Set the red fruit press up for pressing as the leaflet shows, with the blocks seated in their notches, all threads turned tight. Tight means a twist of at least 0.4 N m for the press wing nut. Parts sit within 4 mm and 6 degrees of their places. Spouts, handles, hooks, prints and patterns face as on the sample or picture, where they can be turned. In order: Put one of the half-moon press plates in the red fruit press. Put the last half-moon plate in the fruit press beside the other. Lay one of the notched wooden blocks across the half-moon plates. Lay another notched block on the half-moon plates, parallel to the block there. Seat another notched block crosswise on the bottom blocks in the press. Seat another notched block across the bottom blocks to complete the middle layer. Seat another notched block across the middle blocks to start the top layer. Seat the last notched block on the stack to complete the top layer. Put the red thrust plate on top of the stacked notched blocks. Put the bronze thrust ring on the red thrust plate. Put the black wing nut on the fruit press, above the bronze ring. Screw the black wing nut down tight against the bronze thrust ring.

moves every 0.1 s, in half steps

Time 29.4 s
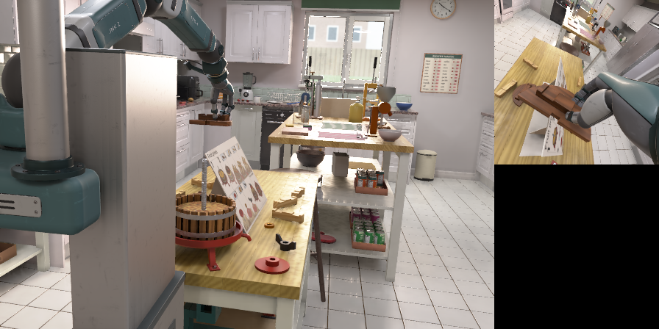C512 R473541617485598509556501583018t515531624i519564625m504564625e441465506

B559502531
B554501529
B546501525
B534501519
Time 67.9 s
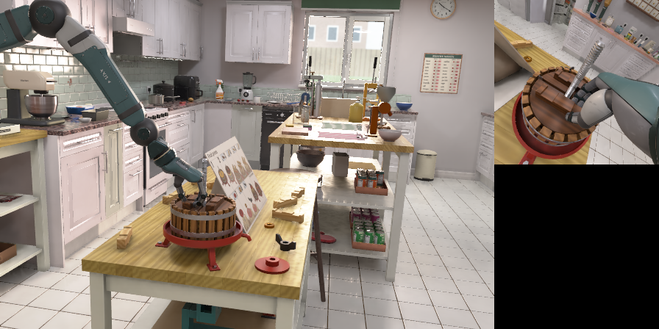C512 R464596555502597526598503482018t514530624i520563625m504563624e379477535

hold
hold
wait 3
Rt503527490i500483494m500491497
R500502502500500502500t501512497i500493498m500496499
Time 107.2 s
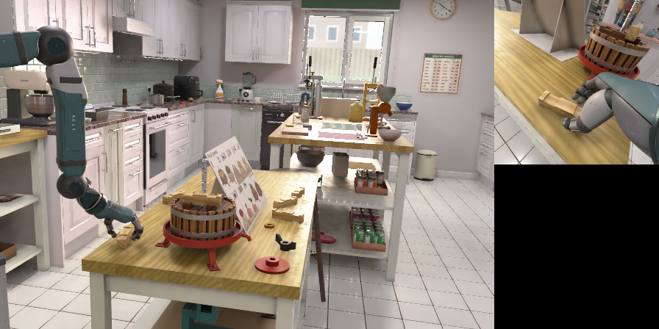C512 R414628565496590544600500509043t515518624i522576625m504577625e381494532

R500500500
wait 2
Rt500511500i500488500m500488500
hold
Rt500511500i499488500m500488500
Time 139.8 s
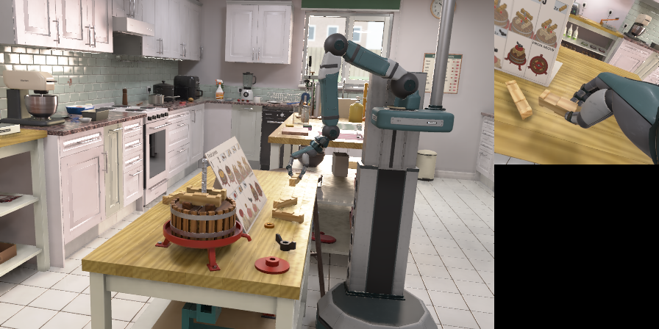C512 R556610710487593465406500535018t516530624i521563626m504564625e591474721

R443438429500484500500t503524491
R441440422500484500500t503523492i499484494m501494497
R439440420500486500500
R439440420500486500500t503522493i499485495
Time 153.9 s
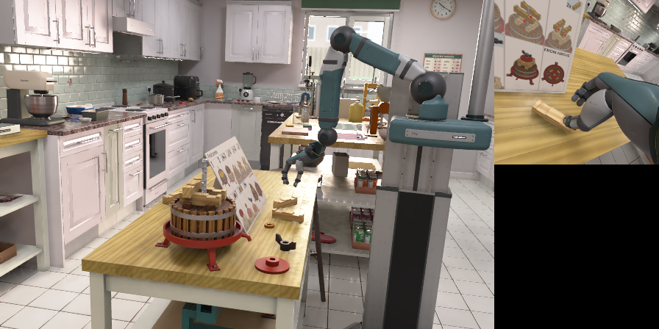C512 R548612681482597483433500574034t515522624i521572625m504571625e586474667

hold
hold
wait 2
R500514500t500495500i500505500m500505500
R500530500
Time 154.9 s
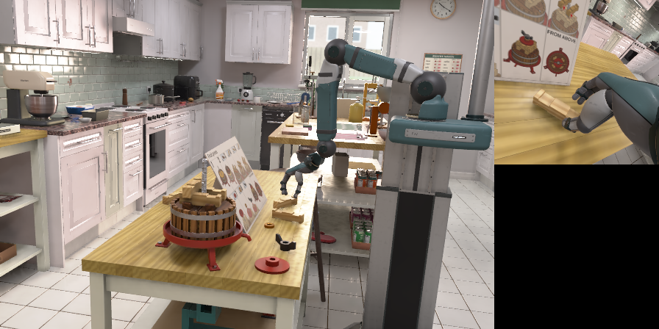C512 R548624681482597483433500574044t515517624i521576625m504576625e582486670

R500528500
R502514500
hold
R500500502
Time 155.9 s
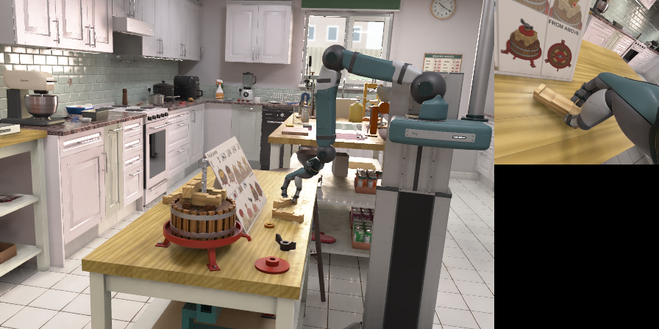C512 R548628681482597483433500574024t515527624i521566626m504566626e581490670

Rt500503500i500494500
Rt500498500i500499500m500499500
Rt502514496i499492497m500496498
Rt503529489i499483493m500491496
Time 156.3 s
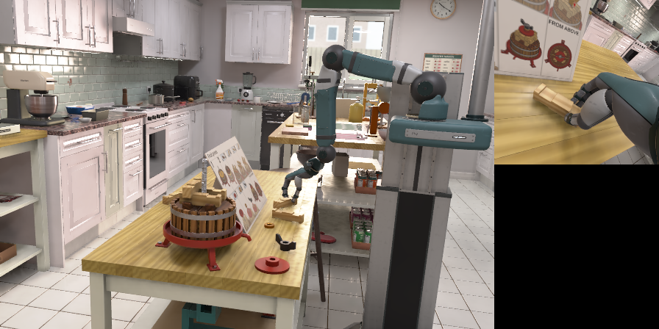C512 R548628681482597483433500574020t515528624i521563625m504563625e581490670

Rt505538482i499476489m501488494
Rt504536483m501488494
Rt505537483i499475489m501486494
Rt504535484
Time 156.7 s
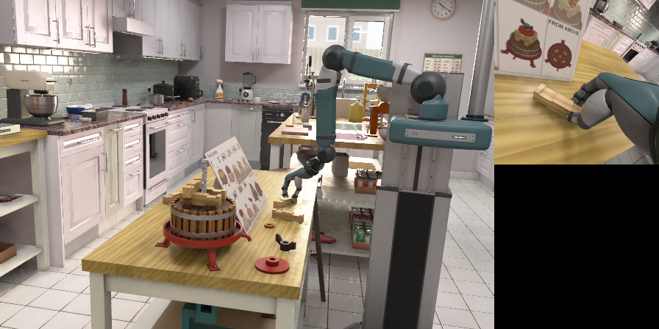C512 R548628681482597483433500574017t515530623i520563625m505563625e581490670

Rt504533486i499477491m500487495
Rt503530488i502479492m500489496
Rt503526490i501482493m500491496
R500498500t502523492i499485494m500492496
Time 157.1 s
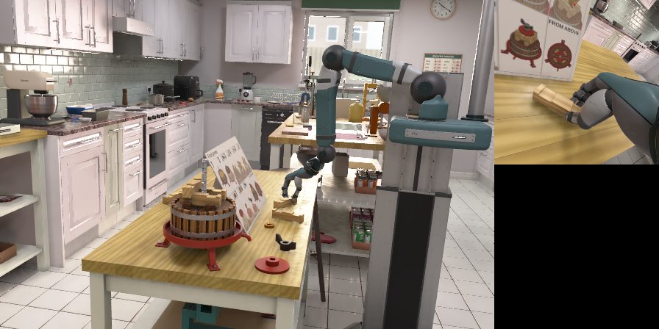C512 R548628681482597483433500574018t515529624i522562625m504563625e581490670

R500496498t502519494i498487496m500493497
R500488498t502518495i500488496
R500476500500502502500t502517495i499489496m500494498
R498464496500500502500t502519494i499488496
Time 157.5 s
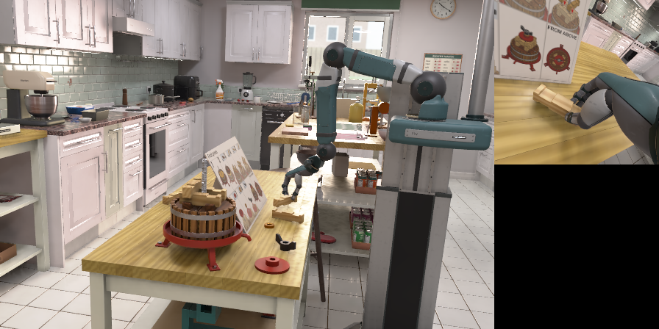C512 R548626681481597483433500574019t515529624i521562625m504563625e582488670

R494452492500498500500t502521493m500493497
R486442484500496500500t502523492i499486495m500492497
R478434474500492500500t503524491i499485494
R468430464500488500500t503525491i500484494
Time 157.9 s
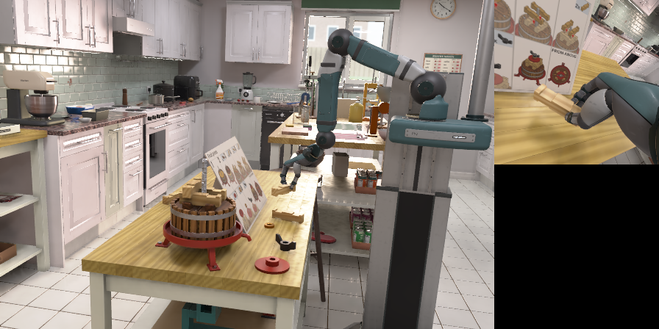C512 R546614678482597483431500572018t515529624i520562625m504563625e584476666

R456428454500486500500i500484494
R450428446498484500500i500483494m501491497
R444428440500482500500i499484494
R442428436500482500500
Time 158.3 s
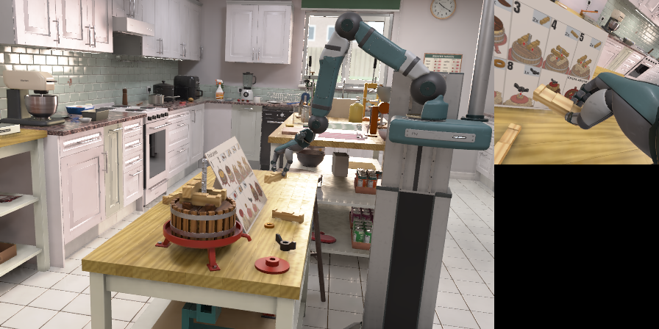C512 R534597666484597481422499562018t515529624i521562625m505563625e588463655

R442430436500482500500t502524492
R442430436500484500500
R442430436498484500500t502523492i499485495m500492497
R442428434500484500500
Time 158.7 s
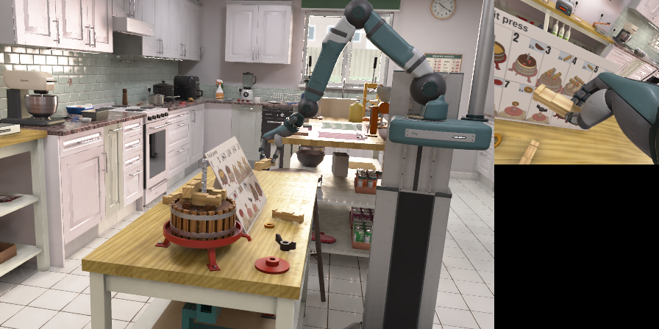C512 R524584655487597479415500553018t515529624i521562625m505563625e592454645

R442428434500484500500t502522493i499486495
R444430436500486500500
R446434440500486500500t502521493
R452440446500488500500i500487495m500493497
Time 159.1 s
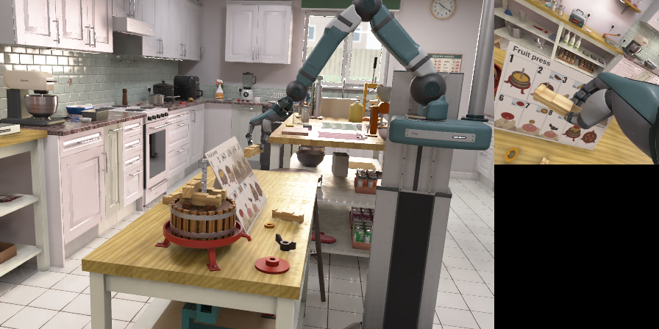C512 R511568641490597478409500542018t515529624i521562625m504563625e597448637

R460450454500490500500t502520493
R470462464
R480476474498496500500t502522493
R488486486
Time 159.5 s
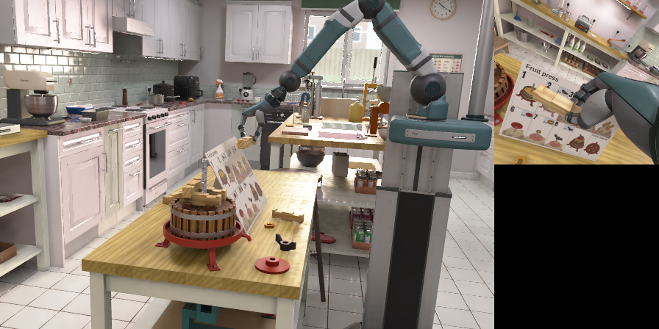C512 R505561635491597477408500539018t515529624i522562625m504563625e598447634

R496494492t503523492i499486495m500492497
hold
hold
R500500500
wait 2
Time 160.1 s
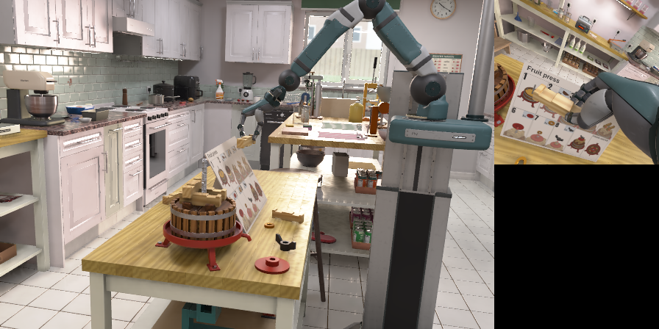C512 R505560634491597477408500539018t515529624i522562625m504563625e598447634

B501500501
B508500506
B522500516
B538501527
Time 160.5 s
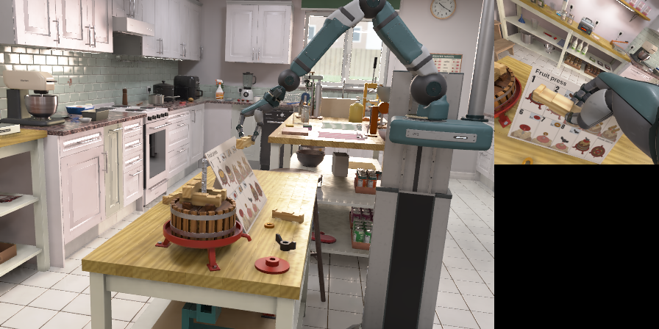C512 R504560628491597476407500537018t515529624i522562625m504563625e597447629

R498500490502498500500 B550502536
B556502540
B557502539
B552502536
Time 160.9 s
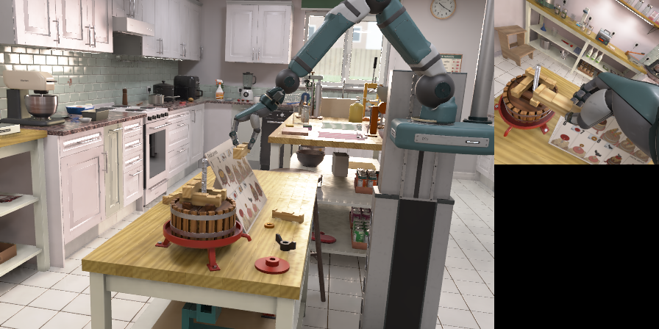C512 R500560583494597476403500524018t515529624i522562625m504563625e594446600

B543501530
B529501520
B513500509
R501498506
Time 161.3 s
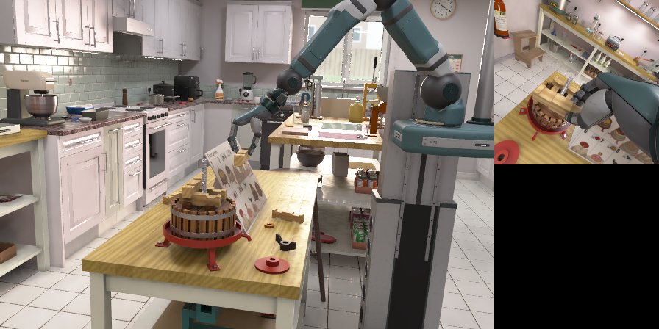C512 R500560565495597476402500519018t515529624i522562625m504563625e593446584

hold
hold
hold
R500500498
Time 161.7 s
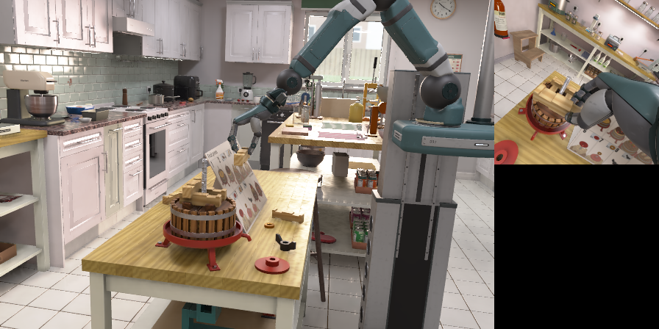C512 R500560566495597476402500519018t515529624i522562625m504563625e593446584

hold
hold
hold
hold
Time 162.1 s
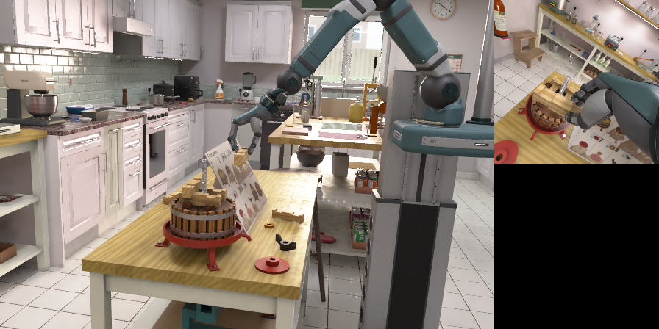C512 R500560566495597476402500519018t515529624i522562625m504563625e593447584

hold
hold
R492506500
R484514501
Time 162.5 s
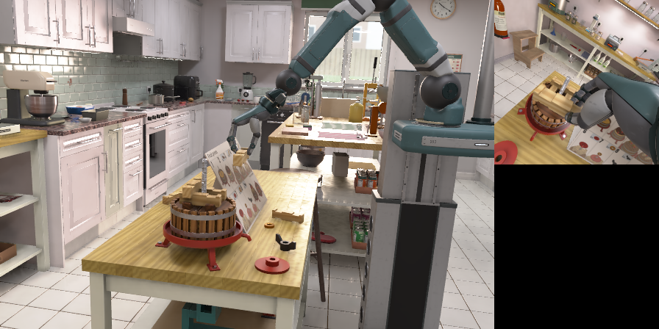C512 R500561566495597476402500519018t515529624i522562625m504563625e592447584

R471524501
R459532500500502500500
R453542499
R449548498
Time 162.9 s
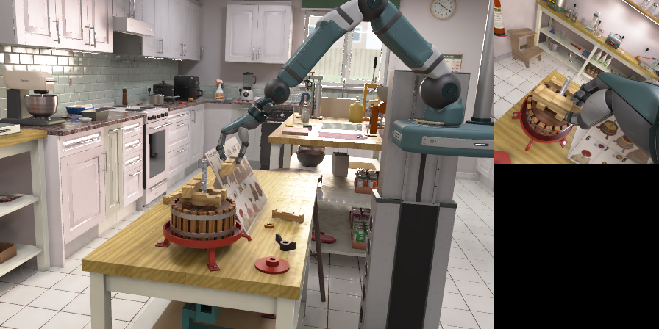C512 R492567566496597476402501520018t515529624i522562625m504563625e585454584

R452548497
R460546494
R473538493500500502500
R483528493
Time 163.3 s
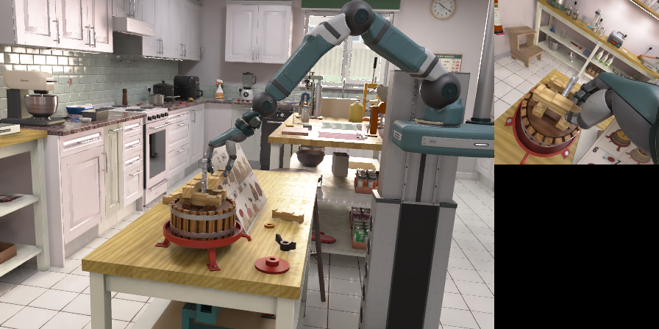C512 R483578565495597476402500520018t515529624i522562625m504563625e577464583

R491518494
R495510495
hold
R500502498500500500500
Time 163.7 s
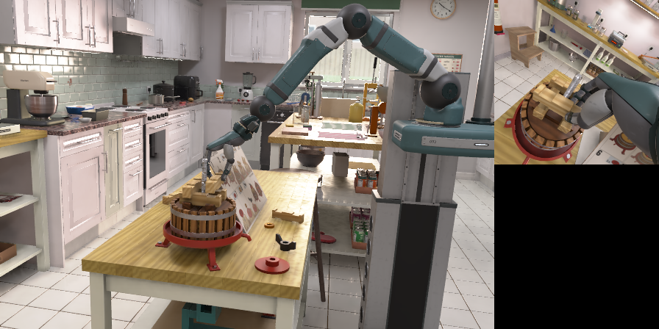C512 R482580564495597476402500520018t515529624i522562625m504563625e575467582

hold
hold
R500498500
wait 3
R500502500
R500506500
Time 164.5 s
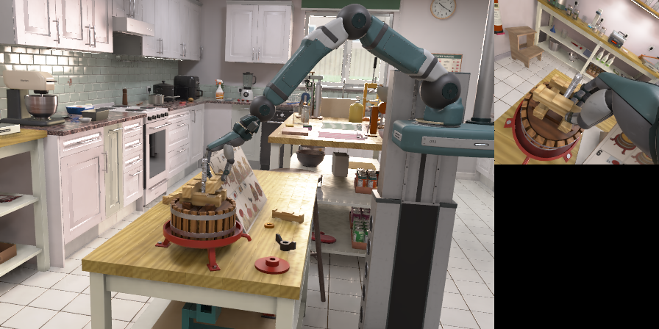C512 R482580564495597476402500520018t515529624i522562625m504563625e575467582

R500510500
R500512500
R500510500
R500510500
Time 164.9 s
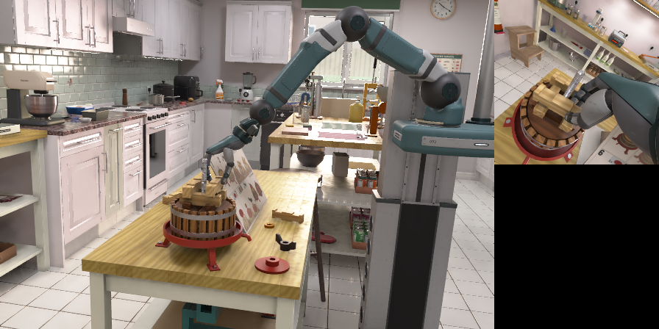C512 R482583564495597476402500520018t515529624i522562625m504563625e574469582

R500510500
R500512498
R500512498
R500510500
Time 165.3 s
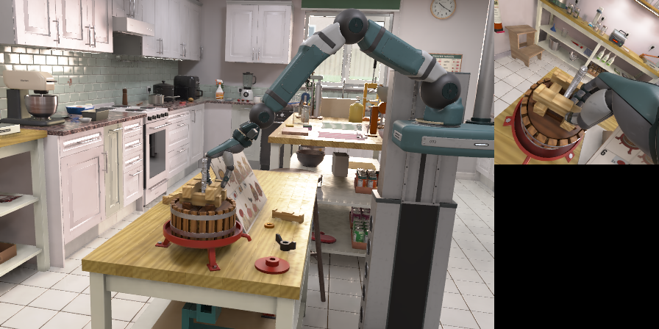C512 R482585564495597476402500520018t515529624i522562625m504563625e573470582

R500508500
R500508500
R500508500500500498500
R500500500
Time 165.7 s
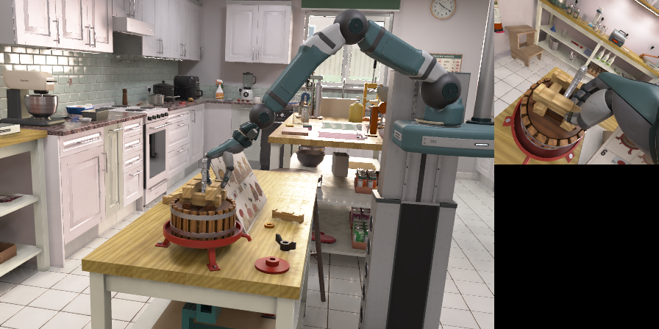C512 R482585564495597476402500520018t515529624i522562625m504563625e573471582

R500500500500500500500
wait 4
Rt502513496i499492497m500496498
Rt500501500i500499500m500499500
R500502500500500498500t500498500i500502500m500502500
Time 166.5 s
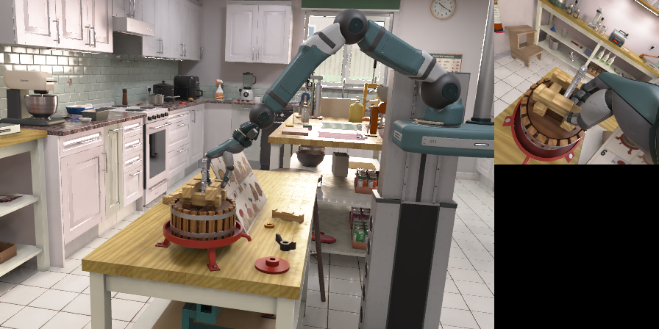C512 R482585564495597476402500520019t515528624i522563625m504563625e573470582

Rt500496500i500504500m500504500
Rt500494500i500508500m500508500
Rt500494500i500508500m500507500
Rt500497500i500505500
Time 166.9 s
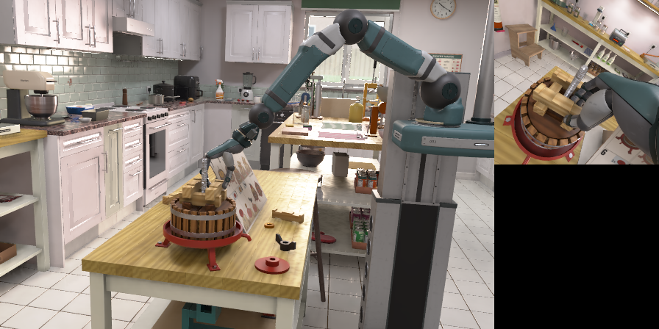C512 R482586564496597476402501520032t515522624i522570625m504570625e573471582

Ri499502500
Rt500501500
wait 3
R500498500
R502494502
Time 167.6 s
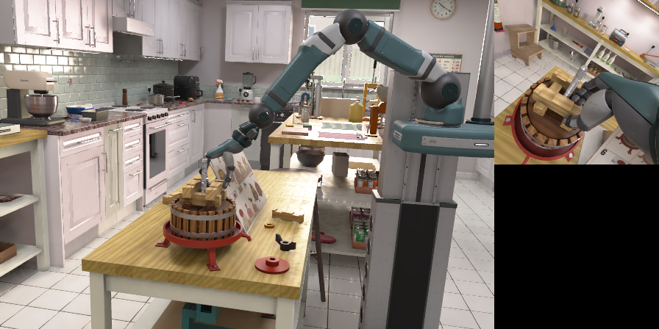C512 R482585564496597476402501520034t515522624i521572625m504572625e573471582

R501486504
R502476509500502500500
R500464510498504502500
R498450512498506502500
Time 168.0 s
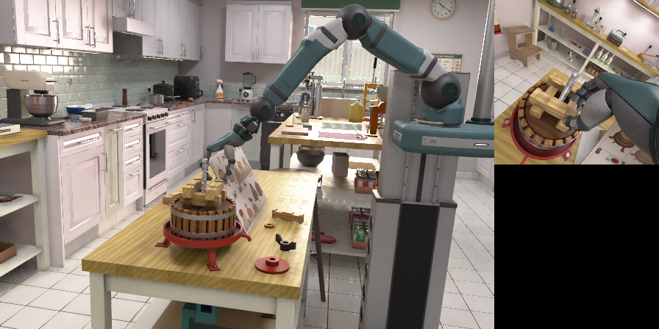C512 R482579566495597475402500522034t515522624i521572625m504572625e575467583

R492436509493508503500
R487426502489512504500
R479420492485518505500
R473418483480520508500
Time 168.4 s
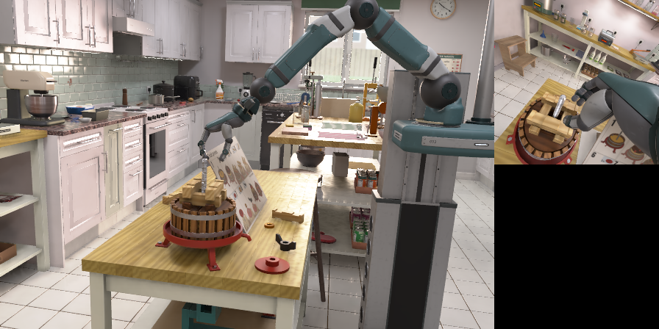C512 R478563565489594467405500532034t515522624i521572625m504572625e580460584

R469424480478520508500
R471434480480518506500
R477450481485514505500
R484464487489510504500
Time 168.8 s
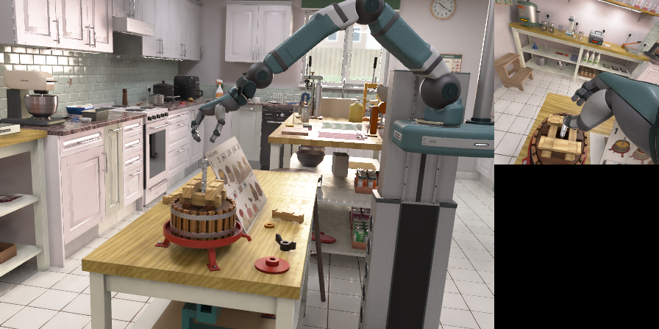C512 R472550561480588457410500543034t515522624i521572625m504572625e583456583

R491480492493506503500
hold
hold
R500500500
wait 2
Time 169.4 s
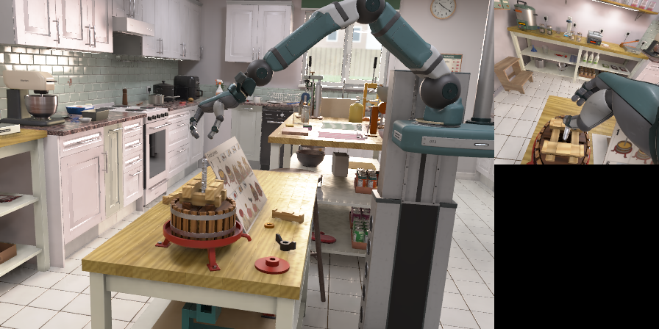C512 R472548560479587456410501544034t515522624i521572625m504572625e583456583

B503500502
B513500507
B527500516
R500502492500500500500 B541501525
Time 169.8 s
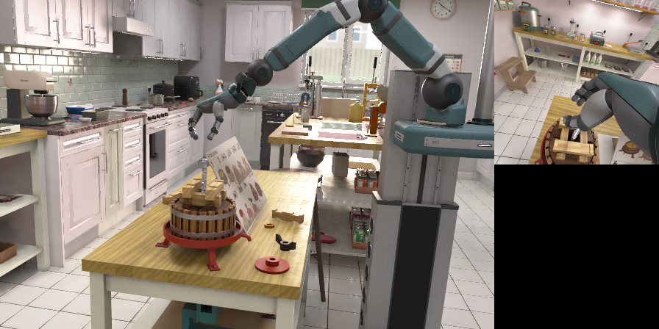C512 R472548549480587455409501542034t515522624i521572625m504572625e583456576

R500502490 B552502531
B559502533
B560502533
B556502532
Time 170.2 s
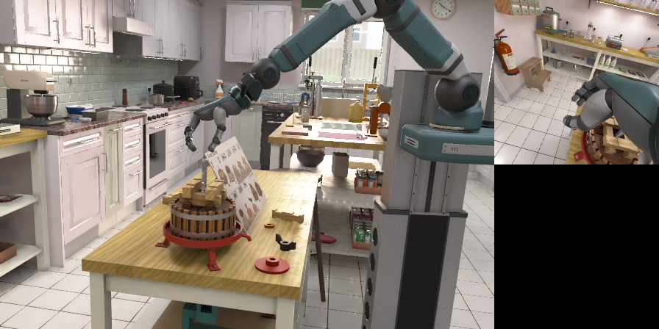C512 R477549506484587453405501533034t515522624i521572625m504572625e584456547

B549501527
B537501519
B523501513
R500498506 B510500505
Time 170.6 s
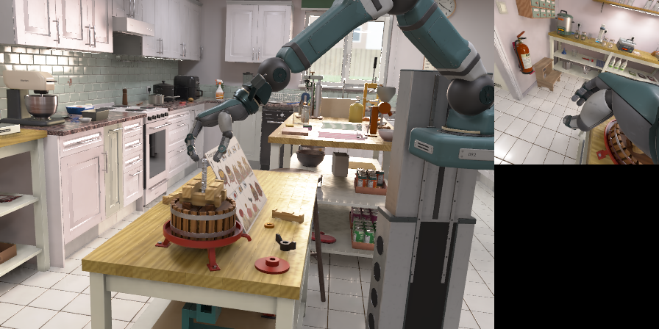C512 R481549482487587452404501527034t515522624i521572625m504572625e586456526

B506500495
B511500486
B520500479
B528500472
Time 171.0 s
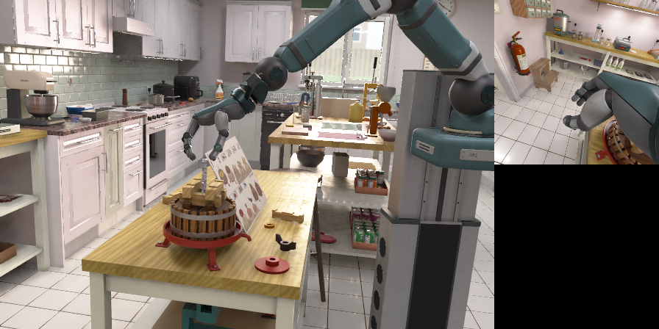C512 R478548484485587453405501532034t515522624i521572625m504572625e586456523

R499500497 B536499465
R499500504 B543499457
B549498452
R499502496500500500500 B555498447
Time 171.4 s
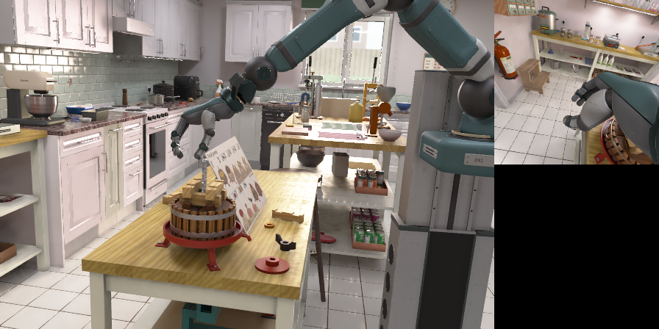C512 R469548488479587455410501544034t515522624i521572625m504572625e582456513

B560497442
R500500500 B564496438
R500500502 B567496434
B570496434
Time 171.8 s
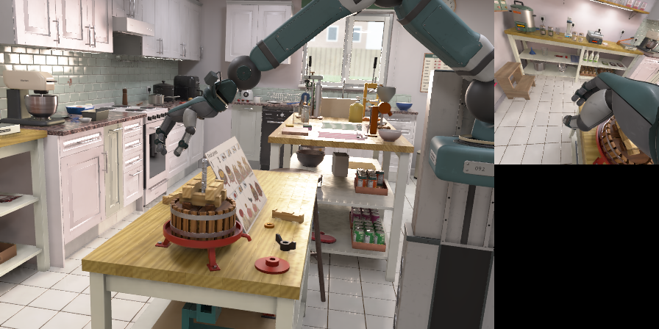C512 R460548494472587459418500558034t515522624i521572625m504572625e573456499

B572496432
B573495430
B573495430
B572495432
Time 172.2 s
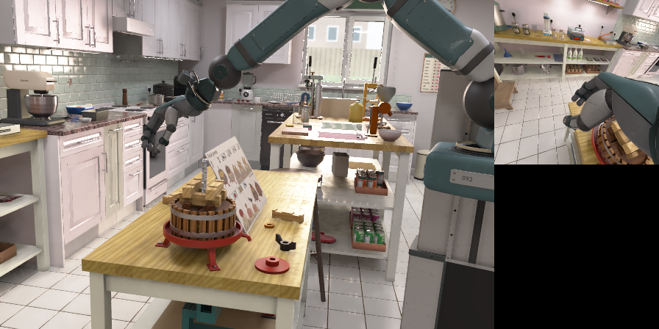C512 R447548504463587467434500575034t515522624i521572625m504572625e561456485

B570495434
B568496436
B564496440
B559496444
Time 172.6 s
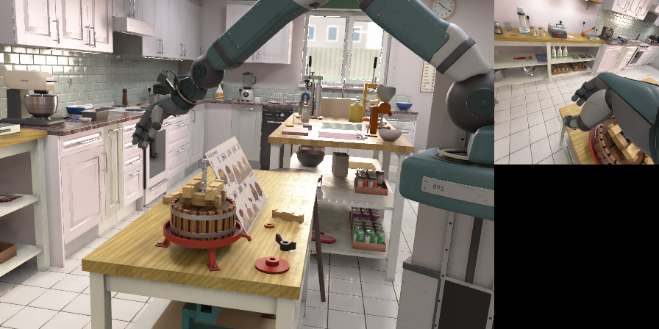C512 R439548515458587475449500586034t515522624i521572625m504572625e546456474

B554497448
B549497456
R500500500 B542498461
B536498467
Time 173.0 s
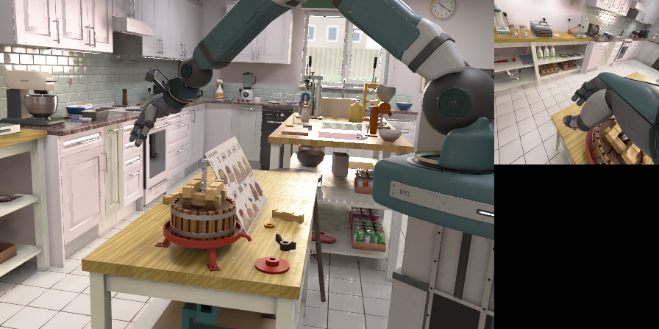C512 R434549523455587480461500592034t515522624i521572625m504572625e535456468

B528499475
R501498502 B520499482
R501498497 B512499489
R502500499 B505499493
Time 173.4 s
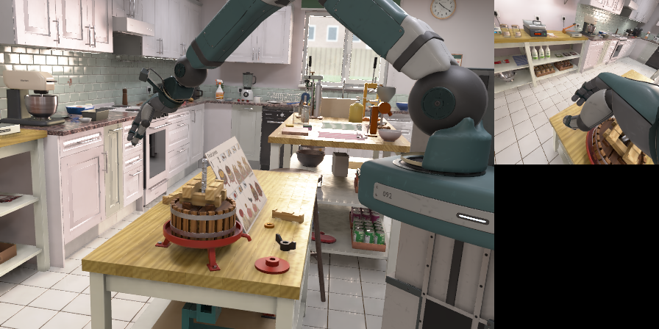C512 R432548525454587482465501594034t515522624i521572625m504572625e529456465

B501499491
B499499482
R501498502 B500499469
R501500502 B500499458
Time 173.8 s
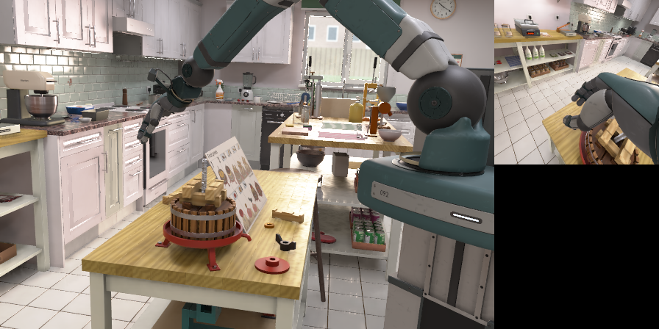C512 R438548535453587485471501596034t515522624i521572625m504572625e530456468

R501500502 B500499449
B500499441
R501498502 B500499434
B500499428
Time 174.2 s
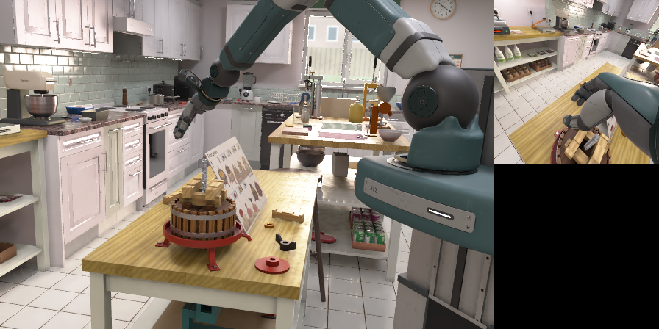C512 R458548561451587494489501599034t515522624i521572625m504572625e536456478

R500500500 B500499424
R501500501 B500499420
B499499420
B499499420
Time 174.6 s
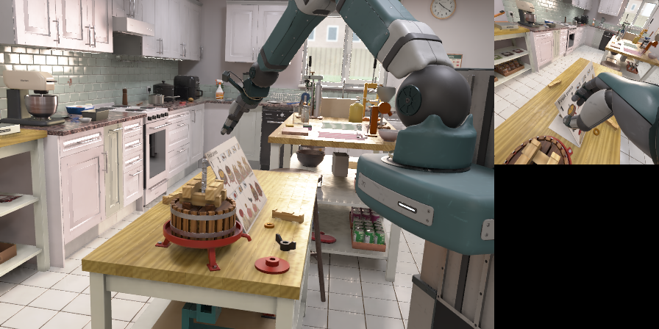C512 R490548589451587506512501599034t515522624i521572625m504572625e547456489

B499499421
B500499425
B499499431
B499499438
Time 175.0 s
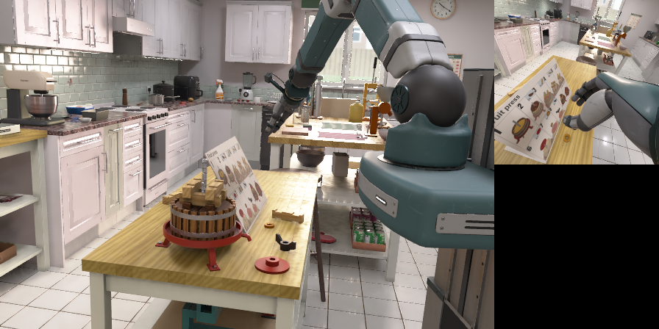C512 R525548607453587516533501594034t515522624i521572625m504572625e560456498

R501500498 B499499446
B500499455
R498500500 B499499466
R498500500 B499499477
